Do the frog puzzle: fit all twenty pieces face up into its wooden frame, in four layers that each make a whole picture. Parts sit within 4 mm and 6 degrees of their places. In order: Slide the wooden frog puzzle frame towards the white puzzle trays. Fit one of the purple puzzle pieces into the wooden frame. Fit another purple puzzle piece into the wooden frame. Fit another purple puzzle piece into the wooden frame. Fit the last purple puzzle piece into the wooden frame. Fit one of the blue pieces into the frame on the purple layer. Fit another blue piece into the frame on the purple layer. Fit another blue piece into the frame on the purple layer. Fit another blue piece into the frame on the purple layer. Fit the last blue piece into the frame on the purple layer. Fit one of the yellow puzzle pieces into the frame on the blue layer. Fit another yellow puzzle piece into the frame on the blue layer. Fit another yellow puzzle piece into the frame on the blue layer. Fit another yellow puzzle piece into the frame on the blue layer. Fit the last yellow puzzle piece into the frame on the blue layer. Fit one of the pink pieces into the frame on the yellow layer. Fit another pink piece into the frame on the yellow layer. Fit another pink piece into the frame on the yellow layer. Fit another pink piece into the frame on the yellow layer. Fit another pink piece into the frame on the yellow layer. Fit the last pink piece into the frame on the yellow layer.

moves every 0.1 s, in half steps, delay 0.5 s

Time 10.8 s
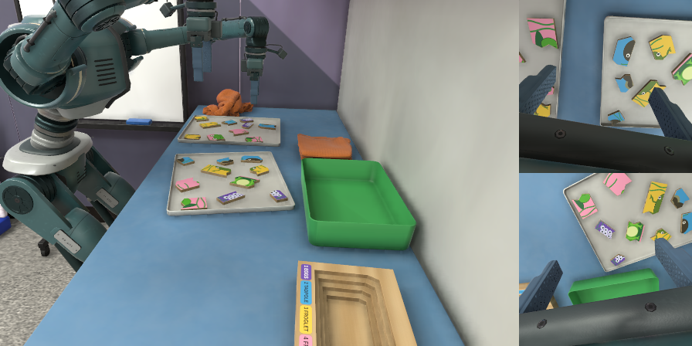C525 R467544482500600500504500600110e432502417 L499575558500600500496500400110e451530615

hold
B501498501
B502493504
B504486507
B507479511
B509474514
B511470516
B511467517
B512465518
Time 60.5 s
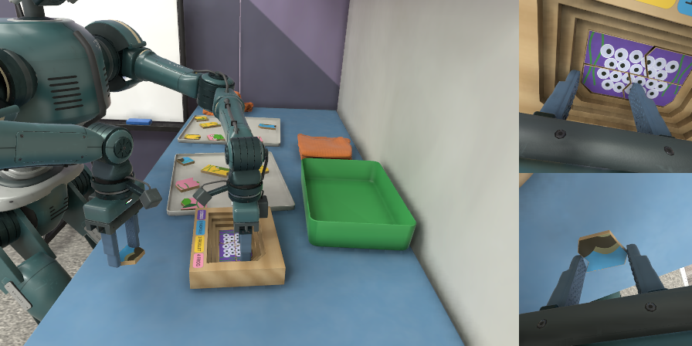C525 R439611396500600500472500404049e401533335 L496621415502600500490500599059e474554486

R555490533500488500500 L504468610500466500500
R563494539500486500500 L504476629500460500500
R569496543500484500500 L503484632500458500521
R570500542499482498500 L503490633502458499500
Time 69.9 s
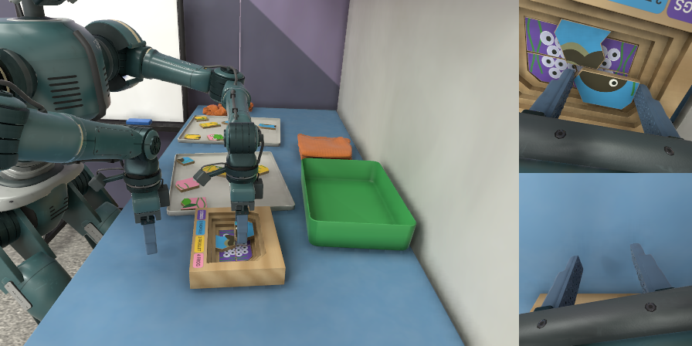C525 R445618415500600500468500595057e424534349 L494619430501600500490500599072e479554503

R501490502 L500484500e503486497
R503482510 L503474510500496500500e506480511
R507478521 L510466530500488500500e509478533
R513476534 L520464561500478500500
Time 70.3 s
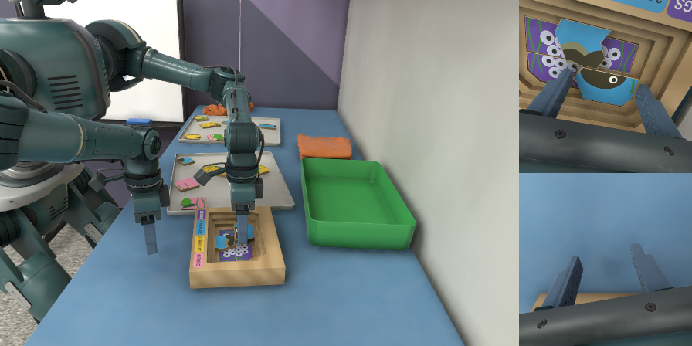C525 R445618415500600500468500595057e424534349 L494619431501600500490500599075e479554503

R517476545e536482539 L529464589500466500500
R520480556 L534470607500458500500
R526484567 L536474617500456500500
R528488573 L537478620502454499479
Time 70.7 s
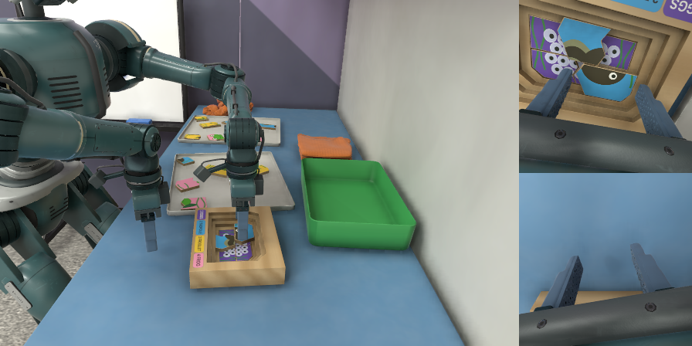C525 R445615417500600500468500595057e425533350 L494615432501600500488500599076e481550506

R527492575 L537480620502454499500e480482601
R527494575 L536484619500454500500e475482592
R528498575 L537486620501454502500
R528500575 L538488622501454502500
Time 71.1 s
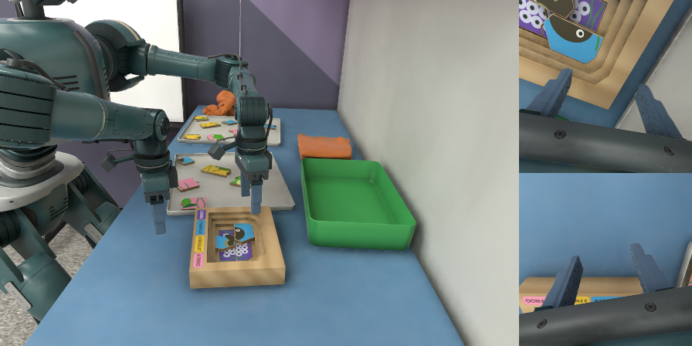C525 R449611427500600500468500595057e434530360 L500608451501600499463501593076e481547527

R528504575 L537488620500454500500
R528506575 L537490620502454499500
R528512573 L537492620502454499500
R526516567500500500500 L537494620500454500500e464488552
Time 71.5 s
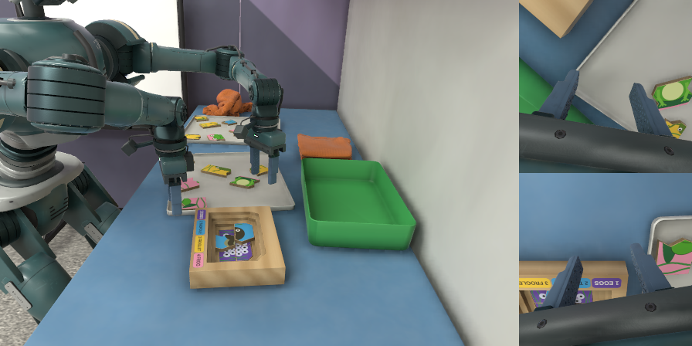C525 R455609443500600500468500595057e443531374 L508604477501600500434501575055e476544547

R522518560 L537496620500454500500
R519520551 L539496620500452500500
R515522539 L537498620500452500500
R510524524 L537504620500454500500
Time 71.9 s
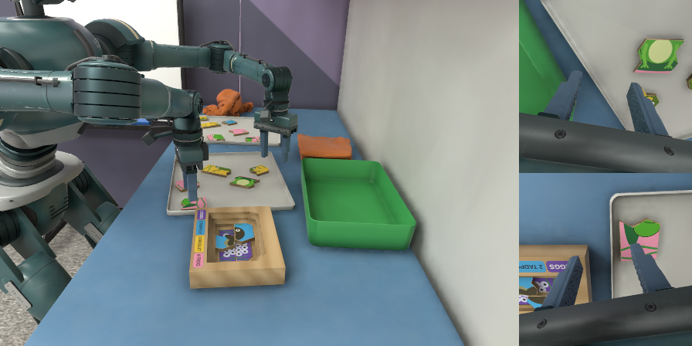C525 R461610459500600500468500595057e448534390 L515602503501600500412501548055e467543563

R506520511 L539508620500454500500
R501514504 L536514612501456502500
L530520600500462500500
R500502500 L522524575502472499500e503500497
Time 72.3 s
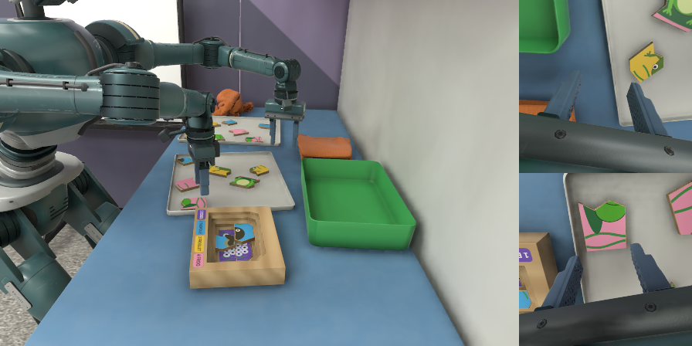C525 R466614471499600500468500595057e450539401 L523601528501600500401501515055e460542571

L515528546502482499500
L509520520
L502512506500498500500
hold
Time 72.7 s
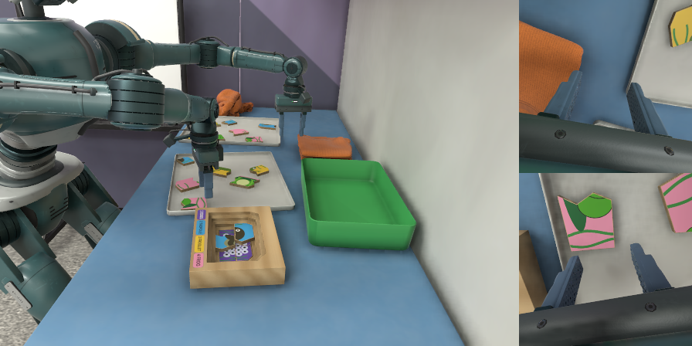C525 R467618473500600500468500595057e450541403 L531603553500600500402500482055e458543573

hold
hold
hold
hold
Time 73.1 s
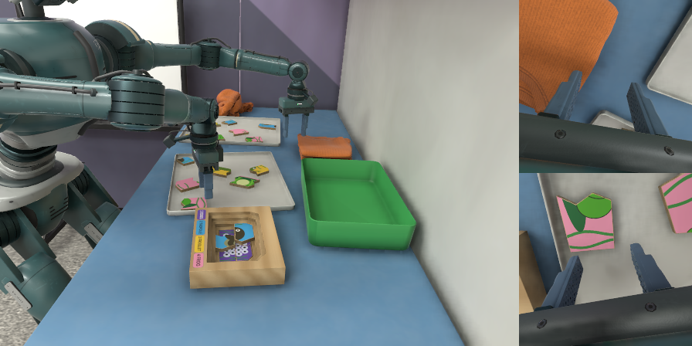C525 R467618473500600500468500595057e450541403 L533608562500600500404500471055e459543572

B498504505
B495510515
B490517527
B486523536
B483528544
B481531549
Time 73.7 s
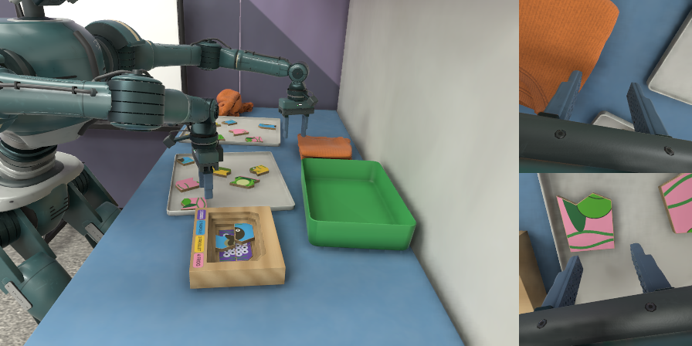C525 R467618473500600500467500595057e450541404 L533608562500600500404500471055e459544573

B480533552
B480534553
B481533551
B482530548
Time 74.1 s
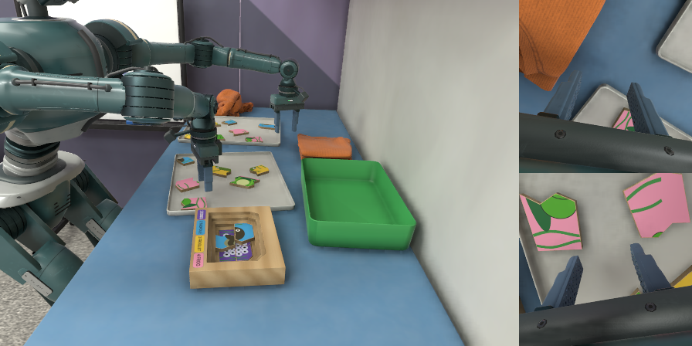C525 R463618489500600500460500591057e453541422 L522608584500600500407500463055e445543591

B484526541
B488520533
B492514523
B496507512
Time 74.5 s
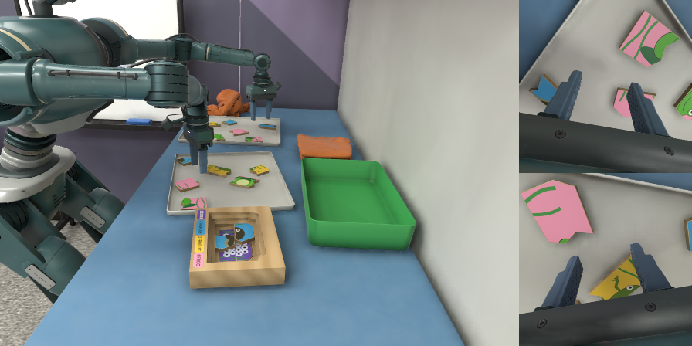C525 R454618518500600500446500584057e455541450 L498608620500600500414500449055e420543615

hold
hold
hold
hold
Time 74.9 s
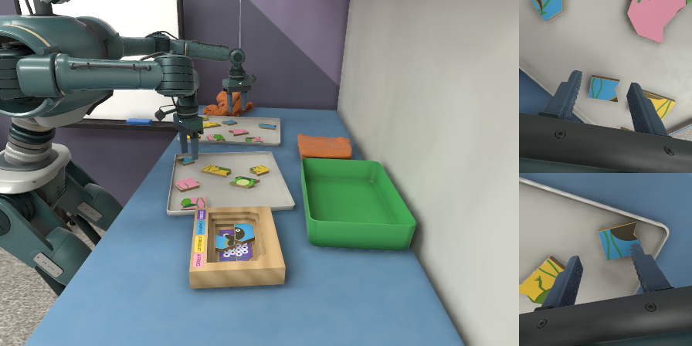C525 R444618538500600500437500577057e453541468 L476608645501600500420500440055e402544629

R500502500 L500502500
R499514498 L500516500
R499524498 L498534501
R498526501 L497542503
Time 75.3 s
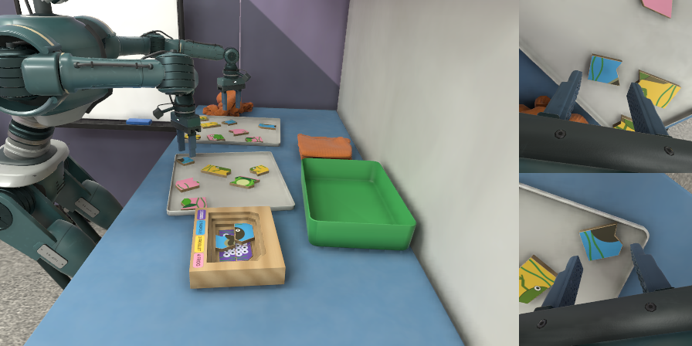C525 R443618540500600500436500577057e453541469 L474608647500600500421500439055e401544630

R500522500 L499540503
R500514500 L500540500
R500508500500500500482 L499540498
L500532500
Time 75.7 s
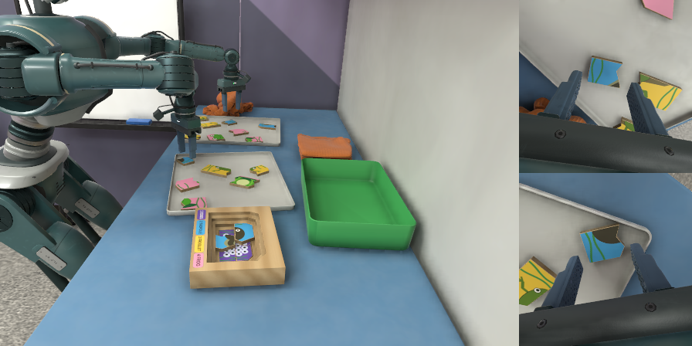C525 R443620540500600500436500577057e453542469 L473611647500600500421500439055e401545630

L500524500
L500514500
hold
L500502500
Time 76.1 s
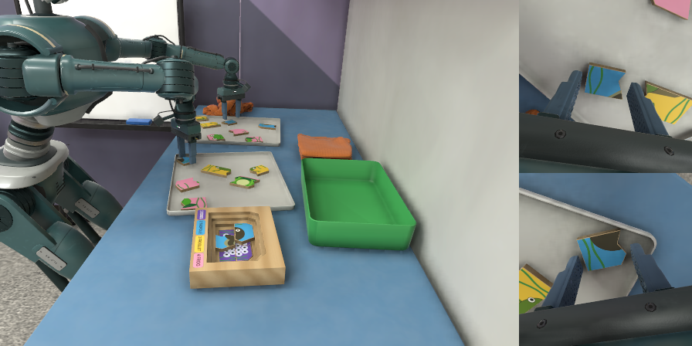C525 R443624540500600500436500577054e452544470 L473620647500600500421500439055e402548629

L500500500500500500482
hold
hold
hold
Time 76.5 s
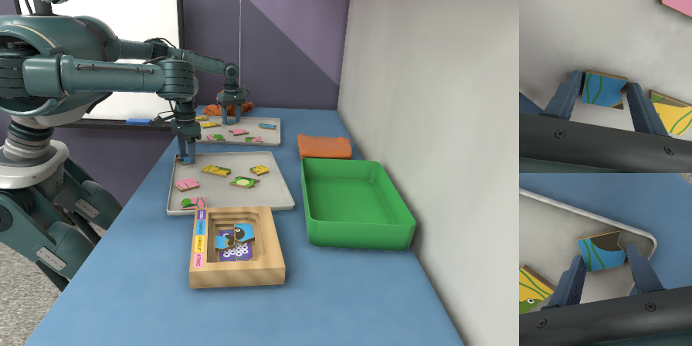C525 R443624540500600500436500577048e452544470 L473623647500600500421500439055e403549628

hold
hold
R500484500 L499484498
R501468496500506500500 L501466491502502499500
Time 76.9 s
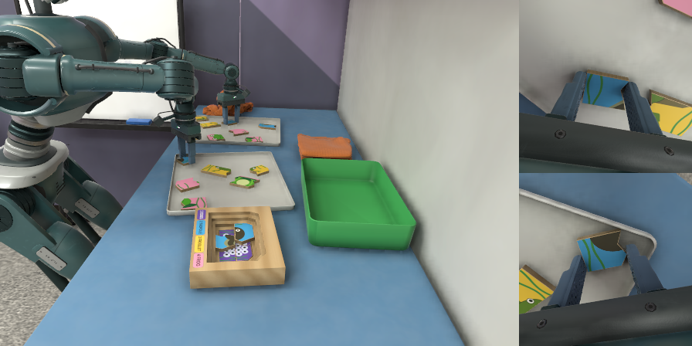C525 R443624540500600500436500577048e452544470 L473623647500600500421500439046e403549628

R501460477500530500500 L505458458502512499500
R502462455500558500500 L508460422500524500500
R502466441500578500500 L512464393501534502500e503482501
R501472432500590500500 L512470376501540502500
R502480428500594500500 L514476367501542502500
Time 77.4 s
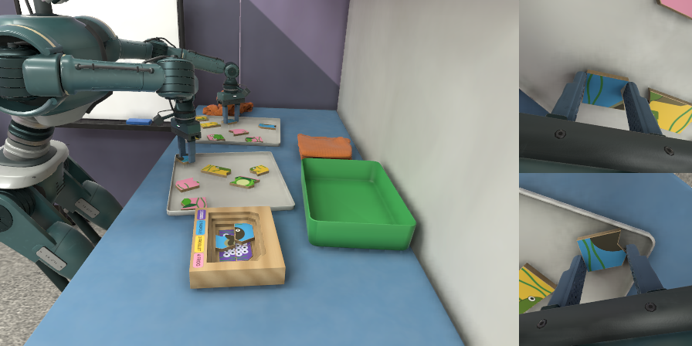C525 R443620540500600500437500578048e453542469 L473620647501600501420501439045e402548629

R502482428501594502500 L512480368501542502500
R502484428501596502500 L514482367500542500500
R503486430500596500500e499480431 L514484369500540500500e550496471
R502490428500596500500e495480432 L514488369501540502500e556494465
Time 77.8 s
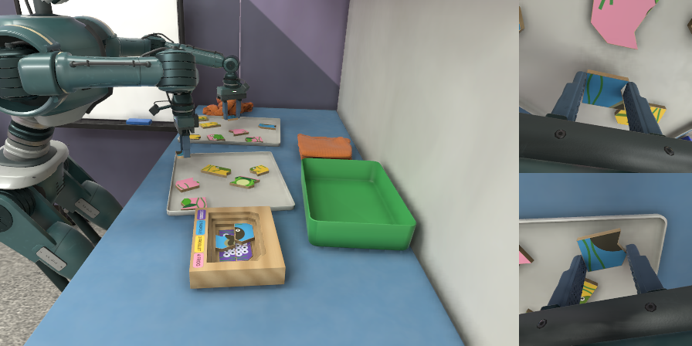C525 R443613528500600500484500599048e456537457 L476613626500600502409501459045e402545629

R502490428500594500500 L514490367501542502500
R502492428501596502500 L513490365501542502500
R503492430501596502500 L514490367501542502500
R502494428498596501500 L514492367501542502500
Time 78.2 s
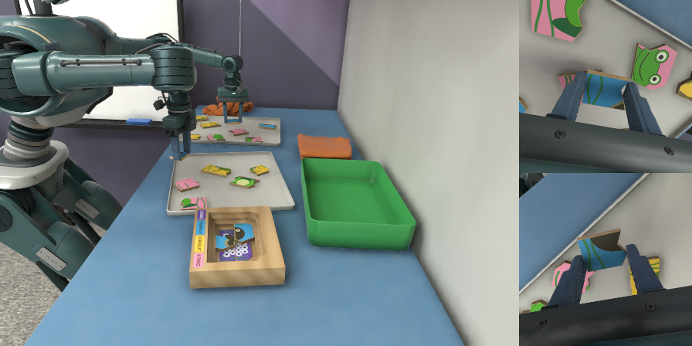C525 R444610513500600501551499586048e456533442 L479609598500600502401500488045e410545625

R502494428498594501500 L514494367501542502500e567498422
R502496428500594500500 L516494367499542503500e563498415
R502498428500596500500 L516496367499540503500e560498405
R500500429501596502500 L514498367499540503500
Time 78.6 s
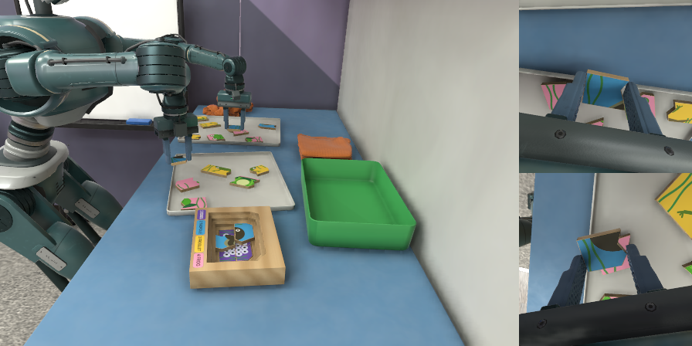C525 R444608498500600501594500533048e454531426 L482607569499600504402499519045e424545614

R502500428501594502500e458496428 L514500367501542502500
R502502428498594501500 L512502368501542502500
R503506430498594501500 L513506370499540503500
R500512435498586501500 L512512381499538503500
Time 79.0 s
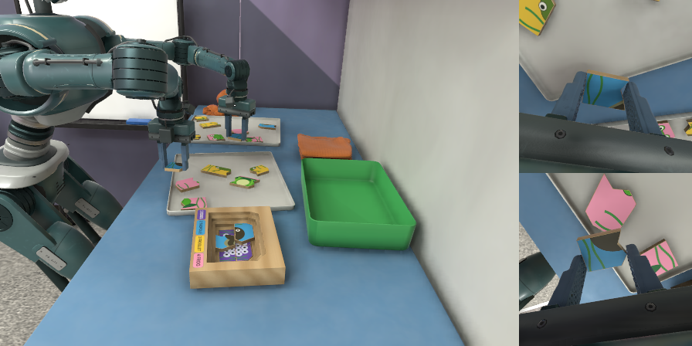C525 R444607483500600501594500465048e448530410 L485605541498600504412497548045e438545596

R501514445500572500500 L510516396499534503500
R500518462500552500500 L508520426500522500500
R501520477500532500500 L505520456500512500500
R500514487498516501500 L505514482500506500500
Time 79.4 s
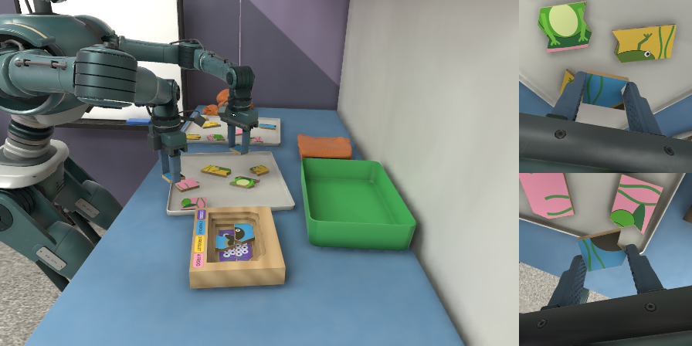C525 R445607468500600501549501413048e438531396 L488606513498600505431494572045e446546571

R501504496
hold
hold
B501498496
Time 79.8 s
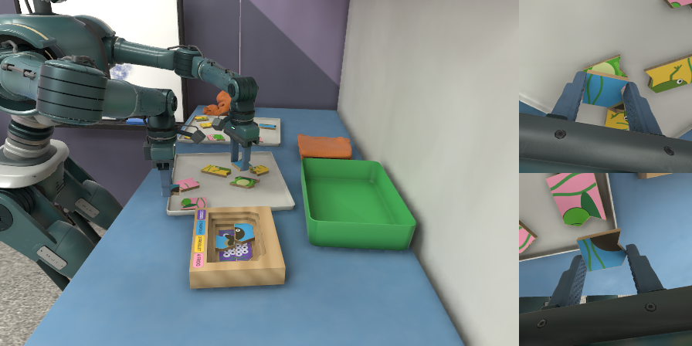C525 R445611459500600501511501401048e431534388 L490610496497600506445493583045e446548553

B503494486
L499500498 B507489471
R501500497502500499500 L499500498500500500500 B510483455
B512478443
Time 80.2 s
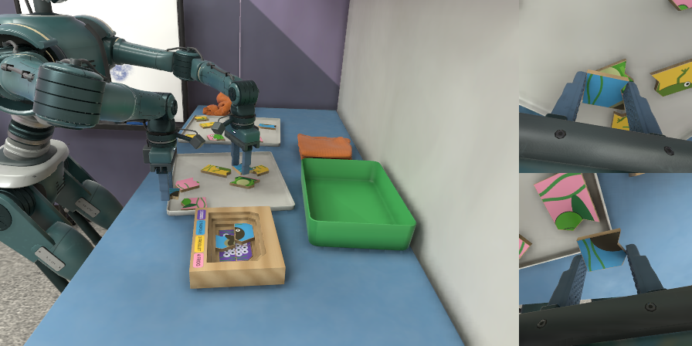C525 R445612458500600500509500400048e431535388 L490610496497600506446493584045e446549552

B514475434
R498500501 L499500498 B515473428
B515472427
B514473429
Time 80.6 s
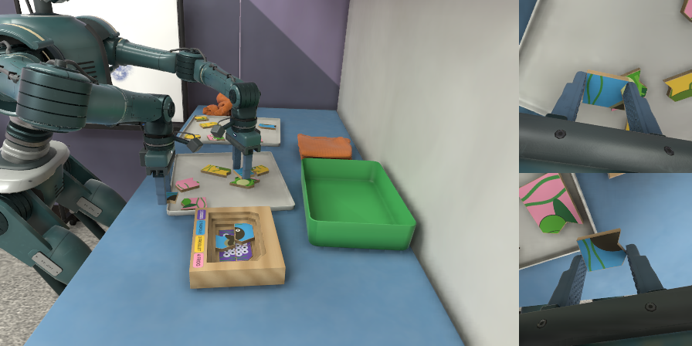C525 R444611448500600500501500400048e425535379 L492610482498600506452494588045e453549541

B513475435
B512479443
B510484456
B507489471
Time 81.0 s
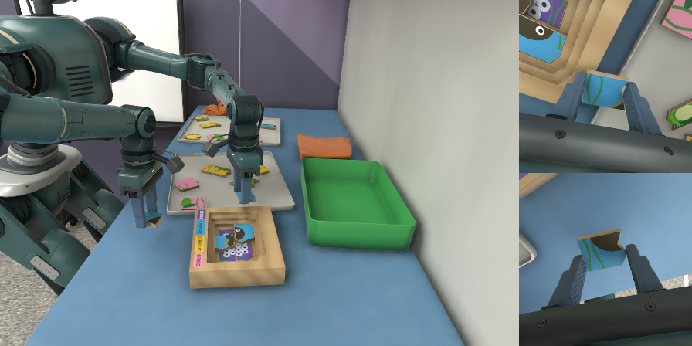C525 R438611421500600501481501402048e405535357 L492610445499600506471494596045e465549511

R501500502 B503495486
hold
hold
hold
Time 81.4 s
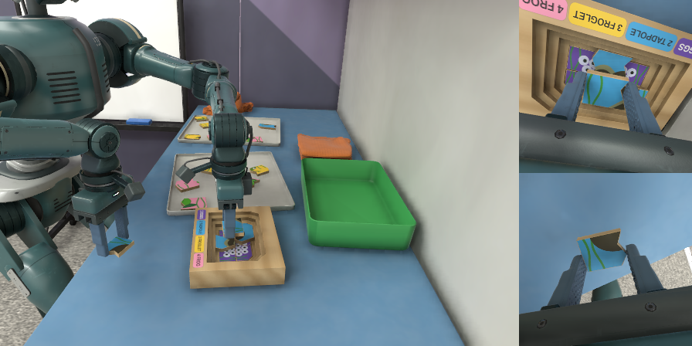C525 R429612401500600501464501407048e386535343 L486610414500600507488493599045e471549484

hold
L499512496
L500526494
L498532494
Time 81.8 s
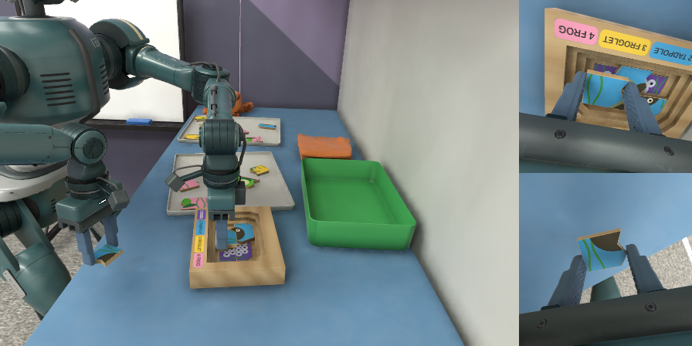C525 R428612398500600500462500408048e383535341 L485610411500600506490494599045e472549480

L499530496
L500524500
L500518500
L499510498499500498500
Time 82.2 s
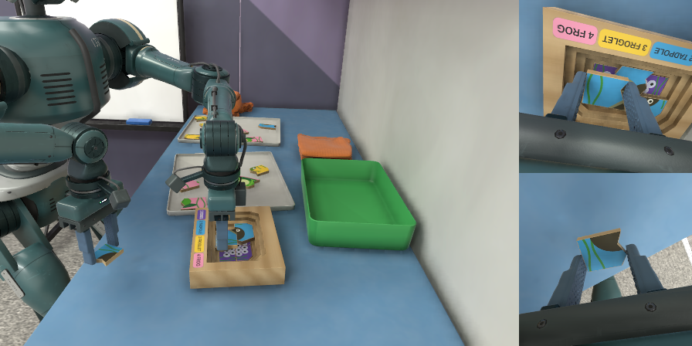C525 R428612398500600500462500408048e383535341 L485613410500600506490494599045e471550479

L497504497497500499500
L497502499496500499500
L497502499492500501500
L497502499491500499500
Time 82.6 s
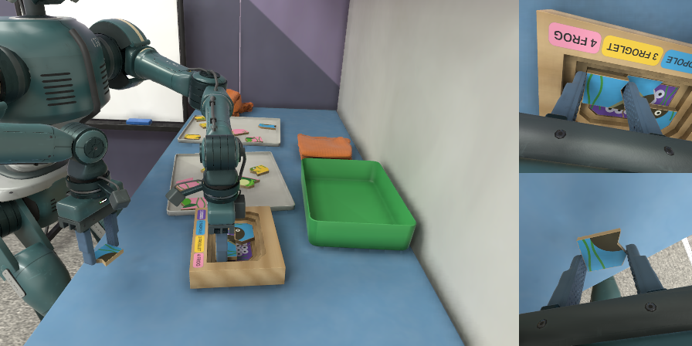C525 R428612398500600500462500408048e383535341 L485618409500600506490494599045e470553479

L499502498494500500500
hold
L499502498498500501500
hold
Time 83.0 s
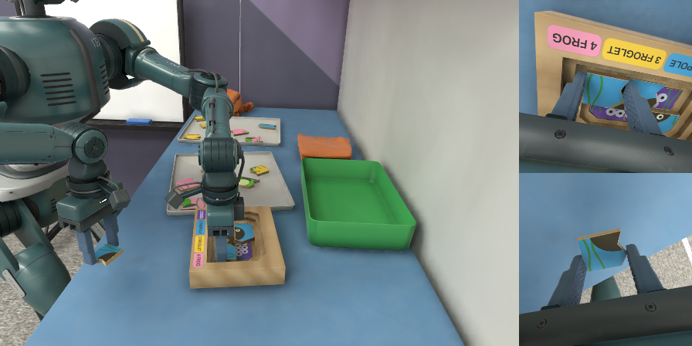C525 R428612398500600500462500408048e383535341 L485619409501600503490497599045e471553480

hold
L499500498500500500510
L499500498500500500504
L499498498
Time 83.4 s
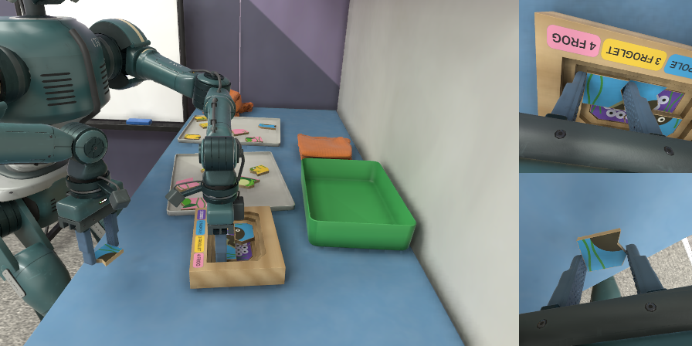C525 R428612398500600500462500408048e383535341 L485619409501600501490500600045e472554482

L500490500
L502480506
L507472527500496500500
L513468553500492500500
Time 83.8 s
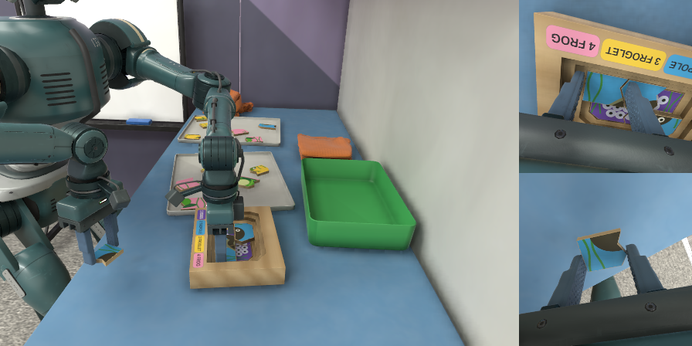C525 R428612398500600500462500408048e383535341 L485619409501600500490500600052e472554482

L519468584500486500500e543482589
L522474608500482500500e545480612
L527478624500480500500
L527482628500480500528
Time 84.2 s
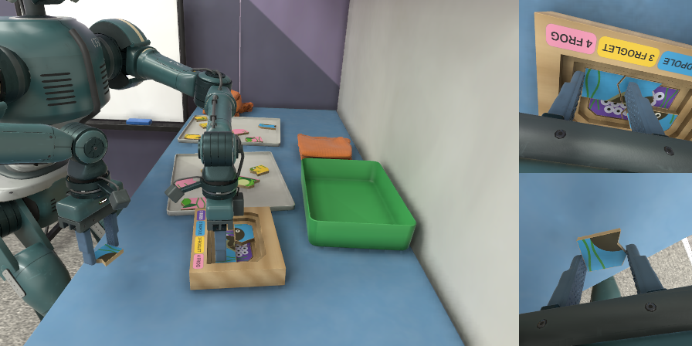C525 R428612398500600501462501408048e383535341 L485616411501600500489500599049e474552485

L527484630502480499500
L527486628503480501500
L527488630501478502500e493486620
L527490630500478500500e482482621
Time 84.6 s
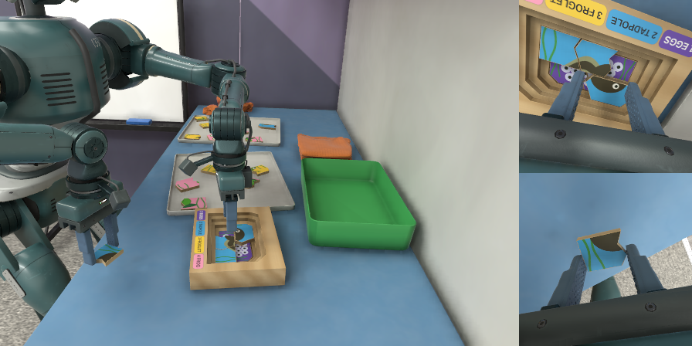C525 R428612398500600501462501408048e383535341 L489610432502600500478501597049e482549507

L527490628502480499500
L527492628503480501500
L527492628501480502500
L527492630500478500500
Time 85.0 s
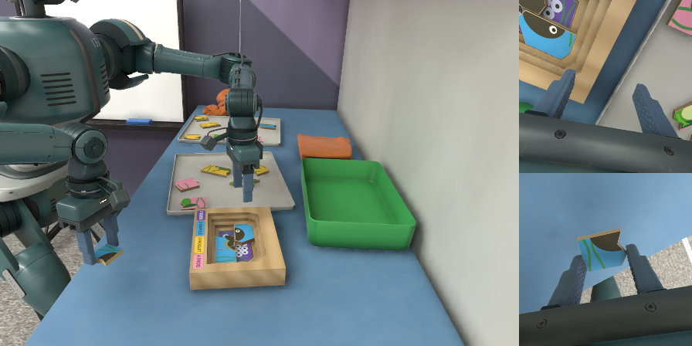C525 R428612398500600501462501408048e383535341 L495607459502600500463501593077e483547533

L527492628502480499500
L527494628502480499500
L526496626501480502500e438482575
L527496628501478502500
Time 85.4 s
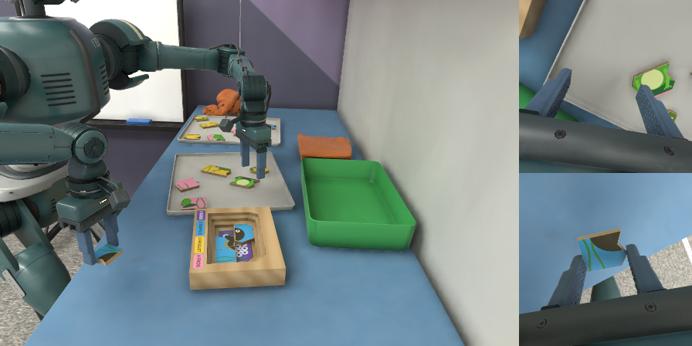C525 R428612398500600501462501408048e383535341 L500605487501600500449501586077e476544558

L527494628500478500500
L527496628502480499500
L527498628502480499500
L527498628500480500500
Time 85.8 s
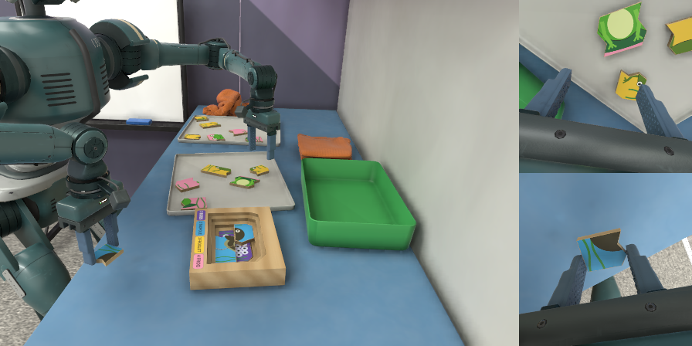C525 R428612398500600501462501408048e383535341 L506603514501600500437501578077e463542576

L526498626500478500500
L527500628500478500500
L527502628500480500500
L527504628500480500500
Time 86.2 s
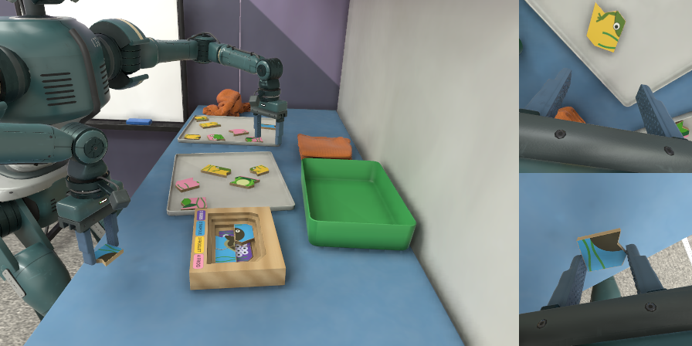C525 R428612398500600501462501408048e383535341 L511602541501600500426501567077e451540586

L528506625502480499500
L527508624503480501500
L524512614501482502500
L521516598500484500500
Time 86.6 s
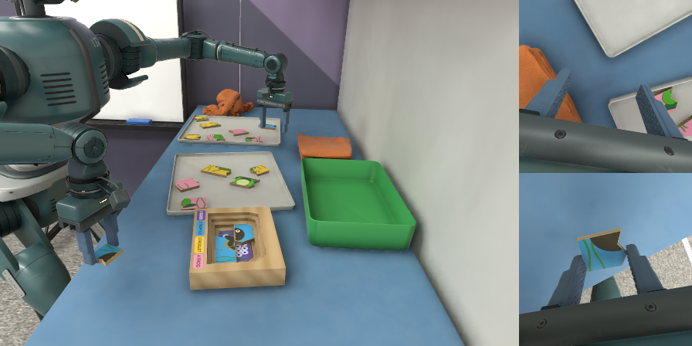C525 R428612398500600501462501408048e383535341 L516602569501600500416501555077e445539590

L516520568502488499500
L511520541502492499500
L507514517
hold
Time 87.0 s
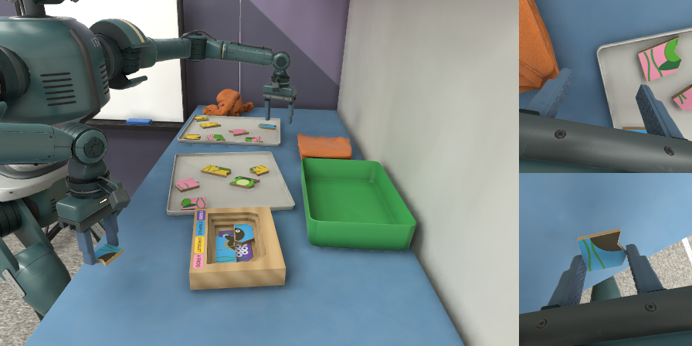C525 R428612398500600500462500408048e383535341 L522604595500600500409500542077e447540588

hold
hold
B500501501
B499505505
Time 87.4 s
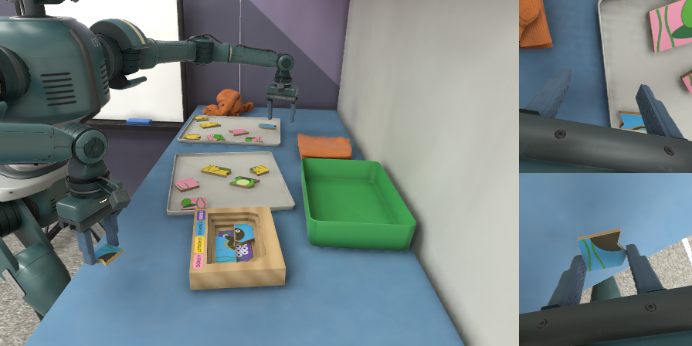C525 R428612398500600500462500408048e383535341 L524607606500600500407500536077e452542585

B498512511
B498521519
B497527524
B496529527
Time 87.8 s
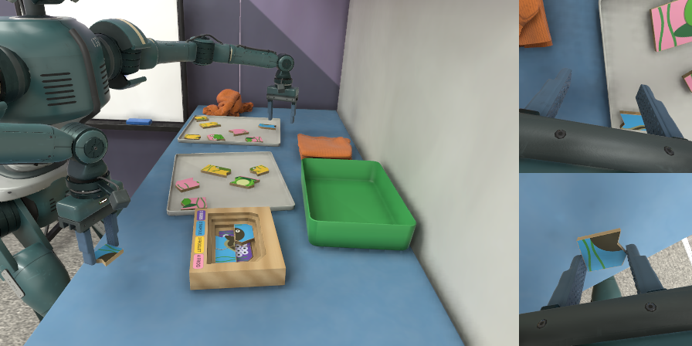C525 R428612398500600501462500407048e383535342 L524607606501600501407500536077e452542586

B496528526
B497523522
B499516515
B500507506
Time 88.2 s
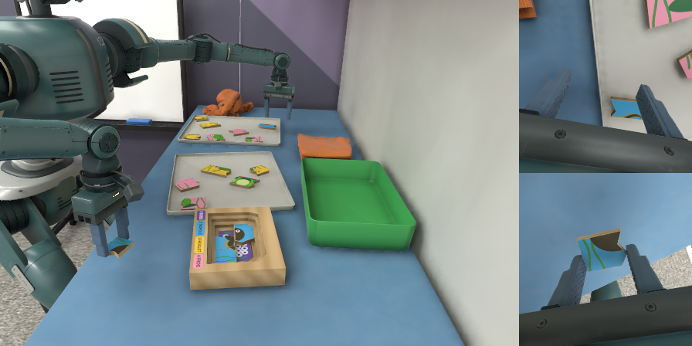C525 R433612408500600501467501406048e392535350 L519607620500600501405500531077e448542597

hold
hold
hold
hold
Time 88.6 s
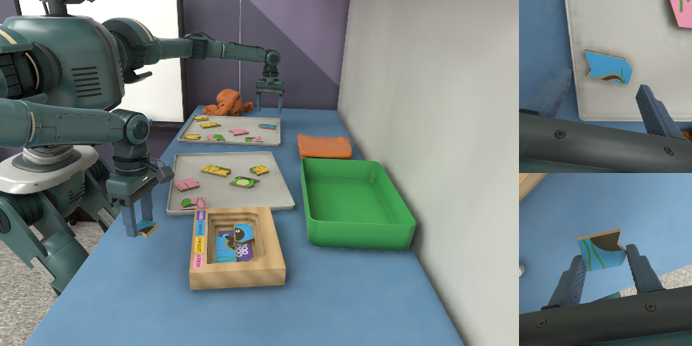C525 R440612422500600500473500404048e402535361 L512608640501600501403500525077e443542611

hold
hold
R511490503500496500500
R529482505498492501500
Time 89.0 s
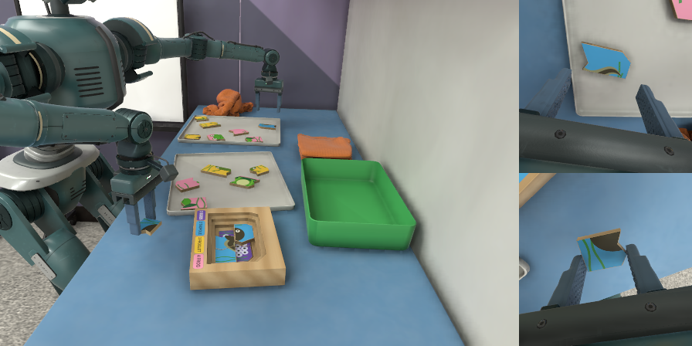C525 R440612422500600500473500404048e402535361 L512607640500600501403500525077e443542611

R559480513497486503500
R584484519496478506500
R606492522496472506500
R617498525496468506500
R612506522496468506500e585500569
